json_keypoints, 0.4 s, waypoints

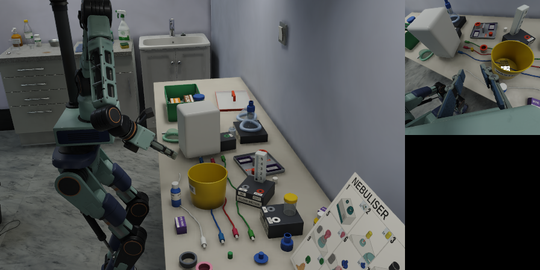R 311 -317 163, 56 48 -67, 65 -76 0, 47. Base. Camera 362 -1514 793, 6 90 -43, 100 -7 -2
{"arm": {"points": [243.5, -374.2, 243.9, 289.5, -291.0, 163.3, 332.9, -342.1, 163.2]}, "base": [0.0, 0.0, 0.000]}

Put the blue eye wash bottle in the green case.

{"arm": {"points": [228.7, -445.8, 208.2, 298.9, -377.9, 130.8, 326.3, -439.2, 131.0]}}
